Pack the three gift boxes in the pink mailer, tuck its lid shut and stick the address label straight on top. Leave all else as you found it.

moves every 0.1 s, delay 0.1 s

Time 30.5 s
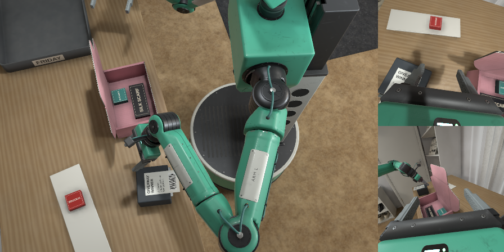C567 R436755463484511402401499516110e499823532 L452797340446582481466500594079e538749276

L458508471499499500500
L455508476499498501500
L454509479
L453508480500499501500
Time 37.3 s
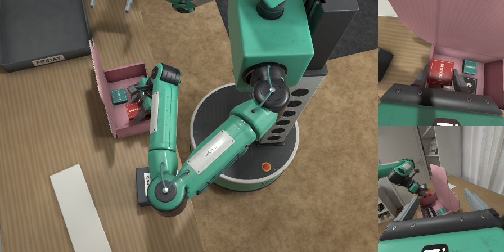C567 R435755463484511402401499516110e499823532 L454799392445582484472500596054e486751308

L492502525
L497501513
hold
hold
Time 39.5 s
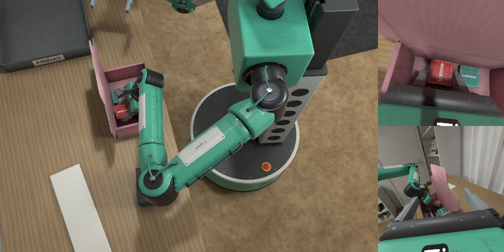C567 R435755463484511402401499516110e498823532 L441822396445582485473500596054e484763313

L499508499500500500507
L501502500
hold
hold
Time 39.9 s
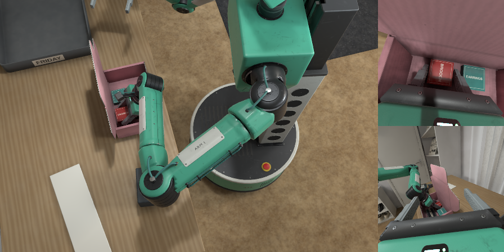C567 R435755463484511402401499516110e499823532 L440825396445582485473500596061e484764313

hold
L503489501
L507477502
L510467503e497483500
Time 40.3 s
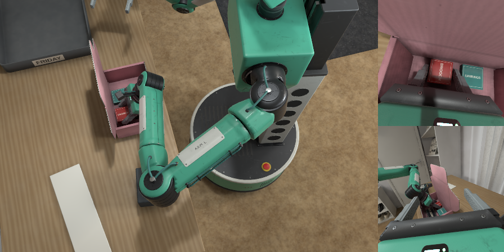C567 R435755463484511402401499516110e499823532 L442820396445582485473500596061e484762313

L512460503e497478499
L514453501500502500500e500475496
L517451497500505499495e506474489
L519456490499510499500e515476479
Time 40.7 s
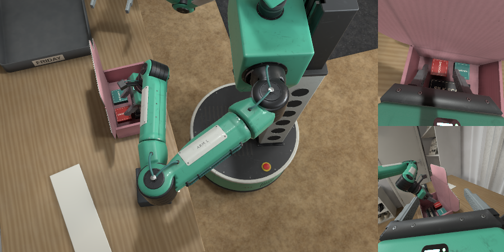C567 R435755463484511402401499516110e499823532 L447801396444582487477500597056e484752311

Re499499499 L520462483499515499496e526478470
L520471479499518498500
L518476479499519498496
L517480479499518498500
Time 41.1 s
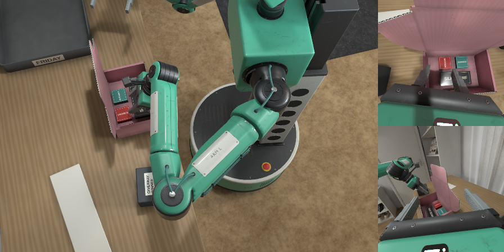C567 R436755463484511402401499516110e499823532 L455788388444583500502502600048e498744296

L516481479499518498497
L515483482499516499500
L513487486499513499500
L507492492
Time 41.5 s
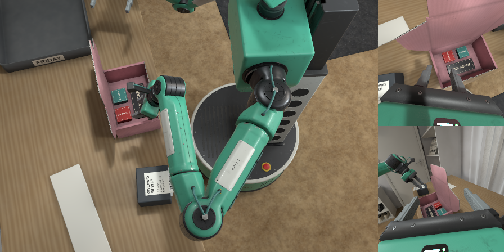C567 R436755463484511402401499516110e499823532 L462781381448584511526503597045e515742285

L502497498500502500500
hold
hold
L501499500
L499499501 B499500501
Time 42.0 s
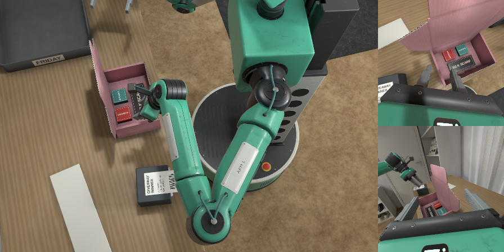C567 R435755463484511402401499516110e499823532 L462781380448585512528503596045e517742284

L496499502500501500500 B497499503
L494499504 B495499505
L492499505500501500500 B494499507
L490499506500502500500 B492499509
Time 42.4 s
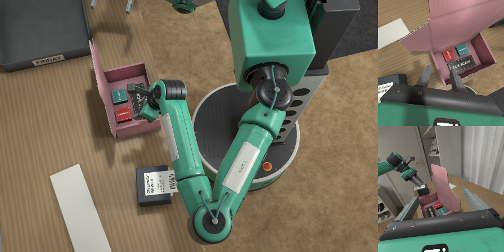C567 R437755461485511402401499515110e499823531 L462781380448585512528503596045e518742285

L487499506500502500500 B490498511
L485499508499502500500e487497506 B488497512
L483499509499503500500 B487497514
L482498510500503500500 B486497515
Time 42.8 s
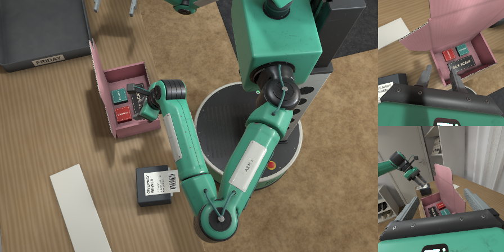C567 R440755458489511401401499511110e501823530 L461781380449585512528503596045e523742287

L481499510500503501500 B486497516
L479499510500504501500 B485497517
L479499511500504500500 B484497518
L479499511500503500500 B484497518
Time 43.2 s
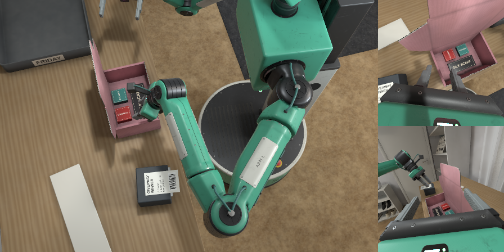C567 R445755453494511401400499506110e502823528 L461781380449585512528503596045e531742290

L479499511500503501500 B484497517
L479499511500504501500 B485497517
L480499510500504500500e485499510 B485497517
L481499509500503500500e487497508 B486497515
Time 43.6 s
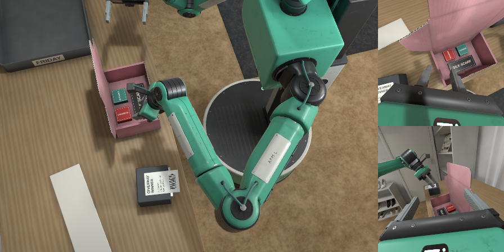C567 R452755448499511401400499501110e504823525 L462781380448585512528503596045e538742294

L483499509500502501500 B487497514
L485498508500502501500 B488498513
L486499507500502500500 B489498512
L489499506500502500500 B491498510
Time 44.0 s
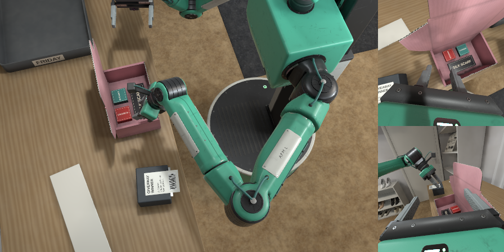C567 R457755444503511401400499497110e506823524 L462781380448585512527503596045e543742297

L492499505500502500500 B493498508
L494499503 B495499505
L497499502 B497500503
hold
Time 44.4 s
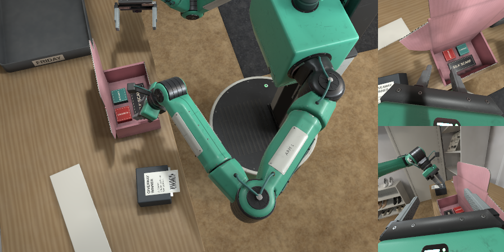C567 R459755443505511401400499495110e507823523 L462781380449585512528503596045e545742299

hold
hold
hold
hold
R501501500
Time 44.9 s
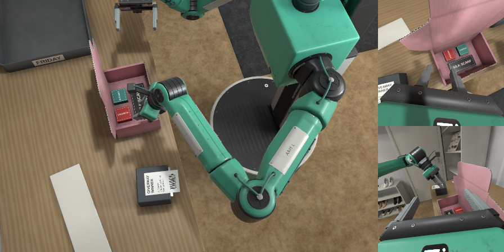C567 R459755442505511401400499495110e507823523 L462781380449585512527503596045e546742299

R501504500e499505499 L501498500e499503501
R501508500e499509499 Le499505501
R501511500e499512499 Le498507502
R501513501e499514499 Le498508502
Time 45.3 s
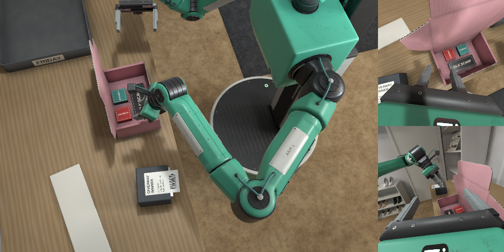C567 R459758442505511401400499495110e507826523 L462781380449585512527503596045e546743299

R501516501e499517499 Le498510502
R501517500e499518499 Le498511502
R501518500e499519500 Le498511502
R501519500e499520500 Le498511502
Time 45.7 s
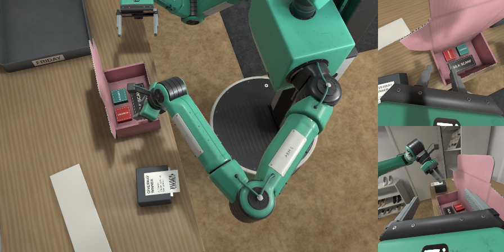C567 R459766442505511401400499495110e507834523 L462781380449585512527503596045e545748299

R501520501e499521499 Le498512503
R501519500e499520499 Le498511503
R501517500e499519499 Le498511503
R501516500e499516500 Le498510503
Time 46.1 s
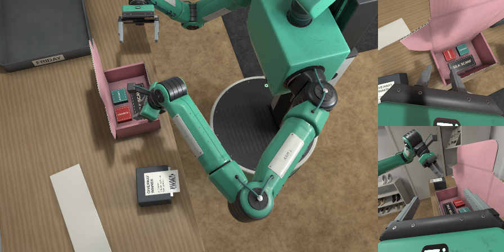C567 R459775442505511401400499495110e507843523 L462781380449585512527503596045e545752300

R501513501e500514500 Le498509502
R501510501e500511499 L501500501e498507502
R502507500e500508499 Le499505502
R501504500e500505500 L501500500
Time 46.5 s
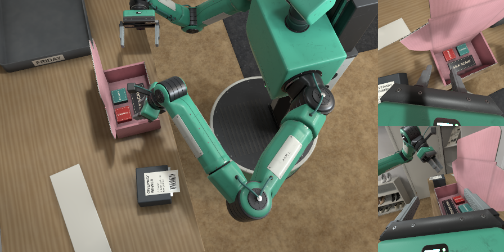C567 R459780442505511401400499495110e507848523 L462781380449585512527503596045e545755301

R501501500
hold
hold
R499495507507499501482 L504495493500506500497
R497489514513497502460 L506491485499513499495
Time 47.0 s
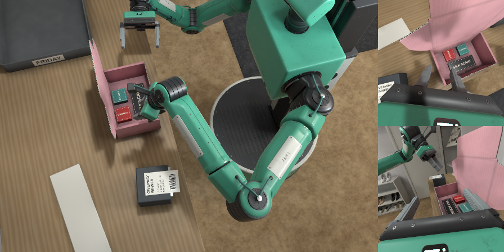C567 R459781442505512401400499494110e505846525 L462781380449585512529503596045e546756300

R496485518516497503500 L507489480499516499500
R494486518518497502465 L506489480499517498496
R491487517519497503500 L503489480499518498500
R488488515518496503485 L500490481499518498500
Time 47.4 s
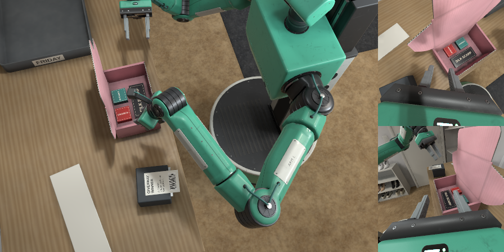C567 R457775450509537407401497489045e492829533 L464776371455586523551503586036e552758296

R485489513518496503500e475452513 L497492482499518498500
R481490510519497503500e478445519 L494493484499518499500
R475492507519497503500e481442517 L491493485499518499500
R470494504518496502500e482442507 L487493486499518498497
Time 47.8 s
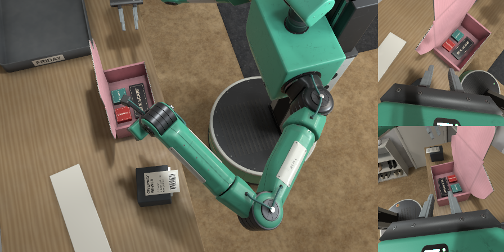C567 R449771454512561422402497483033e482806540 L462773364465588533572503569036e552759296

R462498499518496502500e482442497 L482495487498518498500
R456500494518497503500e482441488 L478497489498518499500
R454501492518497504500e484441481 L475498491499518499500
R455500492517497504500e486443475 L474498491499517498500
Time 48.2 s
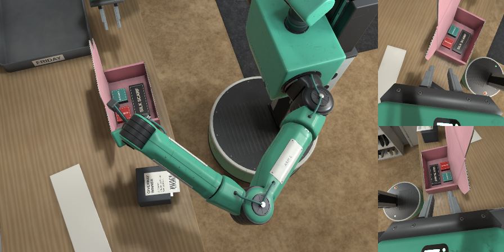C567 R432770453514580442403499476033e475781536 L454771358478589540589501547033e543759302

R464500494514498503500 L476498493499515499500
R476499495509499502500e494468478 L481498495499512500500
R488500497505499502500e499481490 L490499498499507500500
hold
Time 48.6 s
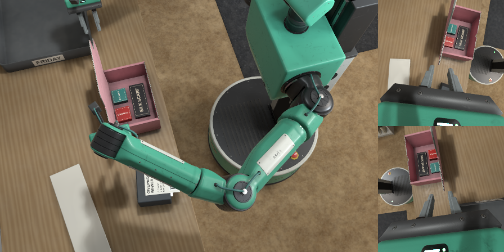C567 R417770451513590457404501473033e473766528 L444771355488589543596500527033e534757310

hold
hold
hold
hold
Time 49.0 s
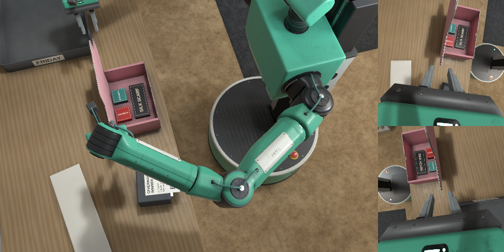C567 R417770451512590458404500473033e473766528 L444770355488590543596500526033e534757310

R501499499
R502499499
R502499499
hold
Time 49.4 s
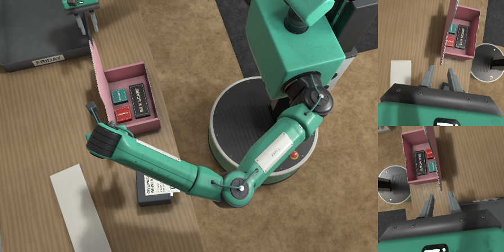C567 R417770450512590458404500473033e473766528 L444771355488590543596500526033e534757310

hold
R502506496 L501507502
R504514491 L501515504
R504520487 L500521506500499500500
R504523487 L499522508
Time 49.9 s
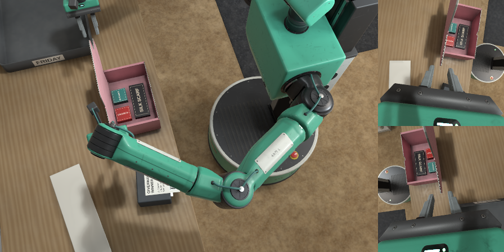C567 R418775448512590458404500473033e472769527 L444775356488590543596500527033e534760309

R505523488 L499523510
R505522489 L499522511
R504519491 L499518510
R503515493 L499514507
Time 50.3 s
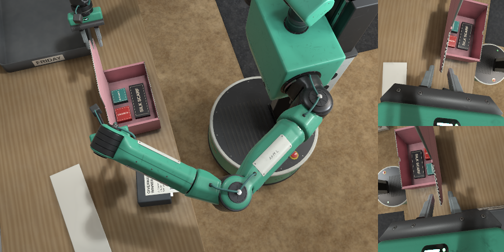C567 R419785442512590458404500473033e472774527 L443785361488590543596500527033e534765309

R503508496 L500507504
hold
L501499500
R501499501500500500466 L501499500500500500467
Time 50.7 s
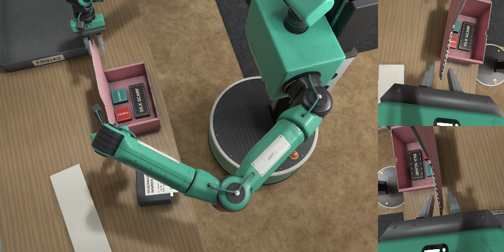C567 R420788441512590458404500473033e472775527 L442788362488590543596500527033e533766309

hold
hold
hold
R501499500
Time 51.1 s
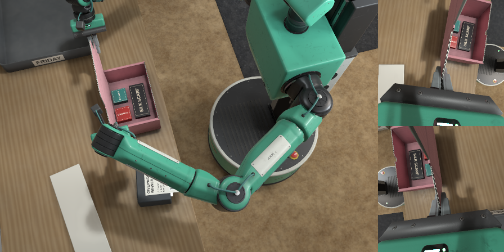C567 R420788441512590458404500473002e472776527 L442788362488590543596499527002e533766309

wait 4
R502498501
hold
hold
hold
R505498501499507500500 L505499501500493501500
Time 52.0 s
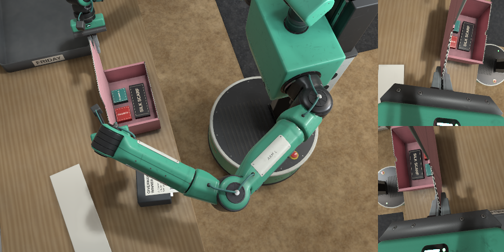C567 R420788441512590458404500473002e472775527 L442788362488590543596500527002e533766309

R508498502499515501500 L509499503500485501500
R511498502499518501500 L511499504500482501500
R511499501499518501500 L510499504500481501500
R510499500499519501500 L509499505500481501500
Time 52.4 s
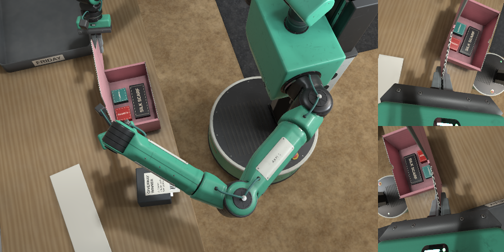C567 R424788442500590456400498497002e474777534 L446788363477589538587501550002e539766304

R510499500499519501500 L508499505500481501500e508494494
R510499499499519501500 L508499506500481501500
R510499499499518501500 L508499506500481501500
R510499498499518501500 L508499507500482501500
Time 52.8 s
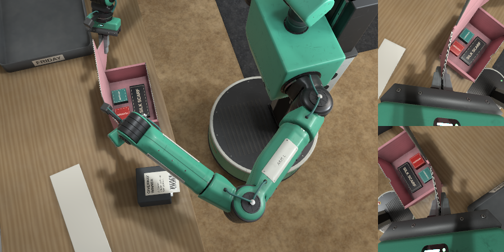C567 R427788441486589457403497525002e476778539 L449788366465589530569503572002e544764300

R510499497499518501500 L508500507500482501500
R510500497498518502500 L508500508500482502500
R511500497498518503500 L508500508500482503500
R511501496497518504500 L507501509500482503500
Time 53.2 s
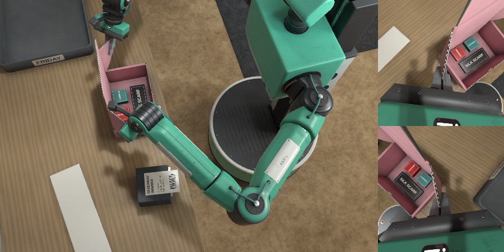C567 R431788440472588461414496551002e477777542 L452788369455587519547505588002e546762299

R511501495497518504500 L507501509501482503500
R510501495497518504500 L506502509501482504500
R509501494497518504500 L506501509501482504500
R509502494496518504500 L505501509501482504500
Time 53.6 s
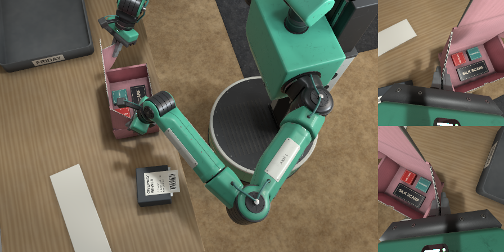C567 R435789438458585467431494573002e477777541 L454789372446584507521506598002e545761300

R509502494496517504500 L504502510502482503500e489495509
R508502494496517504500 L504502510502482503500e489494509
R507501493495518504500 L504502510502483504500
R507502493495517504500 L503502509502483504500
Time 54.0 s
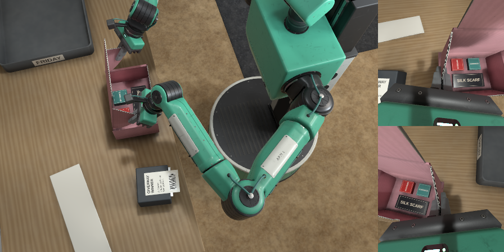C567 R438790436446581475454496589002e475778536 L455790376440580493493504600002e540758304

R507502493495516505500 L503503509502483505500
R508505494494514508500 L504505509501485508500
R509507496493512512500e499507497 L506508508500488512500
R509509499493506514500 L507510505498494514500
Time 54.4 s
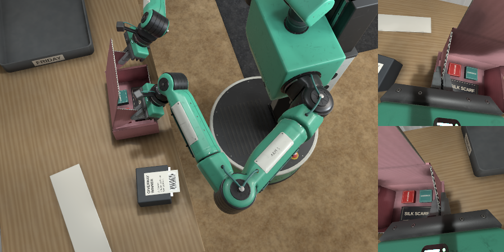C567 R441793433433572482475500597002e474779532 L456793380433571480471499596002e535759308

R509510501495501516500 L508510503496499515500
R508511503496497516500 L507511501494502514500
R506510503498495515500 L507510499493504512520e504508496
R504506502499495509500 L505506499495503506500
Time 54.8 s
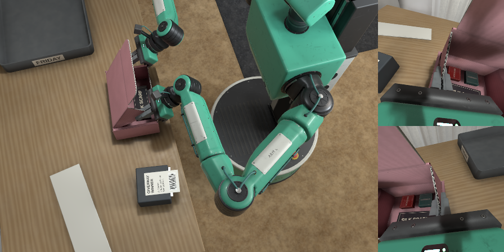C567 R444797434419554478474499597002e476784536 L459797380418553478473500596013e537764306

hold
hold
L502499501500500500500
L509493502
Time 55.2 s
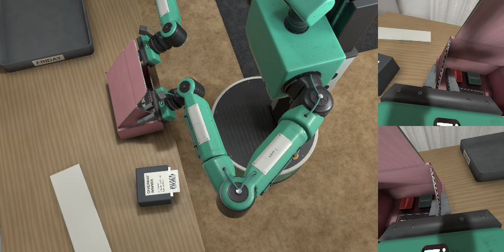C567 R444798434418552476471499596002e477785538 L460798380417552477474501597022e537764306

L517487503
L524482504500501500503
L527480502499503499504
L524480495498508498500
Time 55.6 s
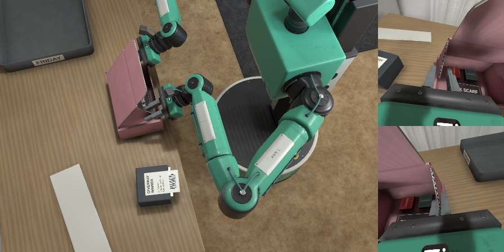C567 R444798434418551476471499596002e477785538 L469791382417552479476501597026e540761304

L520481487498513496500e538491474
L517484481498516496500e549493470
L515485481498517496503
L510485482497517495500
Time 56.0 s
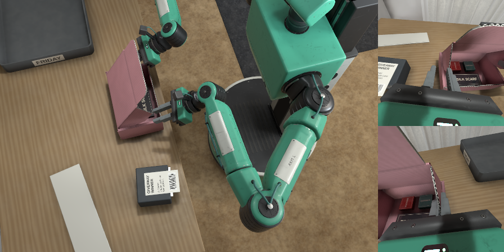C567 R444798434418551476471499596002e477785538 L476784375417556496498505600029e559758292

L506483484497518495508
L498479489498518495500
L490476493498517496511
L478471500497516496500
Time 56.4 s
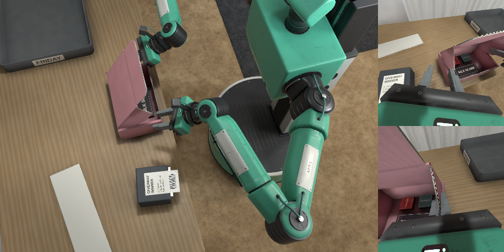C567 R444798434418552476471499596002e477785538 L475776369423562515525508597048e572757287

L468468506497515496510
L463466509498515496500
L462466510498515497511e469485517
L463467511497515497500
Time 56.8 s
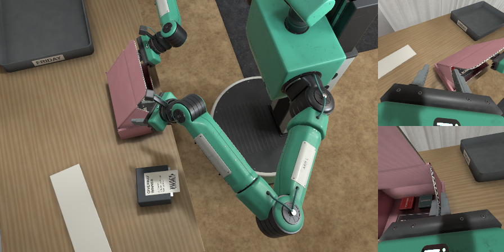C567 R444798434418552476471499596002e477785538 L460762372432568529547508588069e561751293

L465470514497516497505
L470477521497516496500
L477485528497517496500
L484493536498517496500
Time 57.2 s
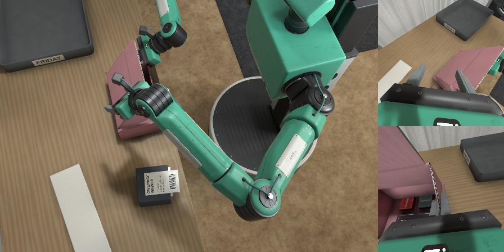C567 R444798434418552476471499596002e477785538 L447752380446573542567508573074e545746304

L489500540498517496500
L492505543497517496500
L494505543497517496500
L495505543497517496500
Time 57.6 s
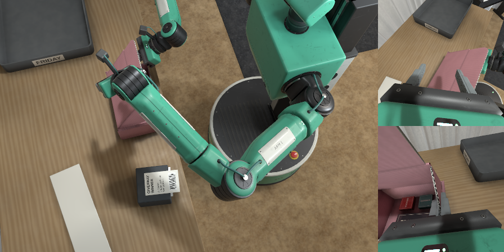C567 R444798434418552476471499596002e477785538 L443754398463578551585505553074e531746317

L495506543498517496500
L495507542498516496500
L497507539498514496500e477499537
L502510533498509497500
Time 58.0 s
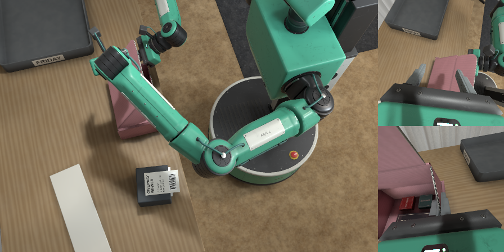C567 R444798434418552476471499596002e477785538 L440757416482581555595500531074e519746332

L506513525499505499500
L512516517501502499500
L516519511501500498500
L516522507501499498500
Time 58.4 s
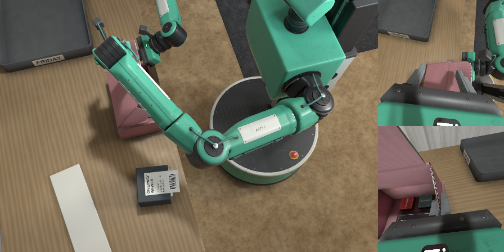C567 R444798434418552476471499596002e477785538 L444764425486582556596498527074e517749334

L514523505501500497500
L509525503501500497500
L504524501500500498500
L500517500
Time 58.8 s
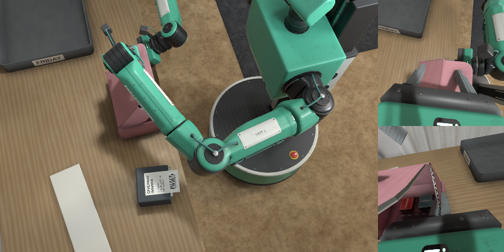C567 R444798434418551475471499596002e477786539 L449772426490581557596493527075e517754331

R501499500500501499500 L499509499499500500500
hold
hold
R501500501500500499520
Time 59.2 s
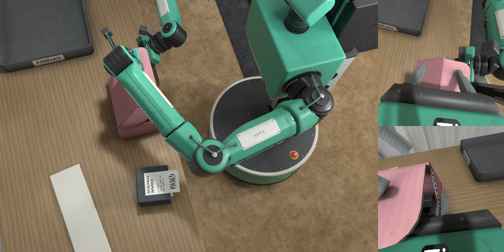C567 R444798434418551476471499596002e477786538 L449774426491581557596492527075e517755331

hold
hold
hold
R503497500
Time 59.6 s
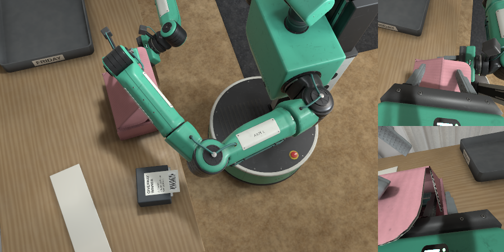C567 R444798435418552476471499596022e477786539 L448774426491582557596492527074e517755331

R510493502
R518489505
R524486509500499501500
R526486513501497500497
